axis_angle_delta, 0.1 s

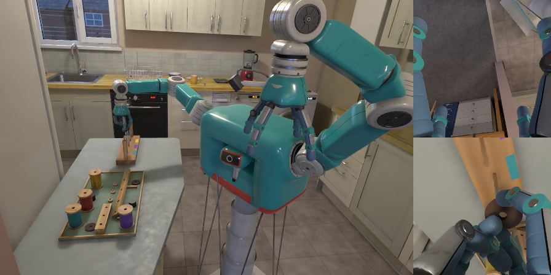R 266 -668 178, 2 -2 -100, 14 99 -1, 0, tips 0 24 81, 28 0 124, 0 28 124, 13 0 98. L 374 339 504, 0 0 -100, 0 -100 0, 126, tips 0 73 123, 73 0 123, 0 -73 123, -73 0 123. Base. Camera 783 601 703, -61 -69 -39, -76 64 5

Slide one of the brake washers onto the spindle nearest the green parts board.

right position: 0.0 -0.1 -1.0; rotation: -0.67 -0.06 -0.74 0.1; thumb: 0.0 -0.1 0.2; index: -0.6 0.0 -0.2; middle: 0.0 -0.6 -0.1; ring: 0.2 0.0 -0.3
left position: 0.0 0.0 0.0
base: 0.0 0.0 0.0
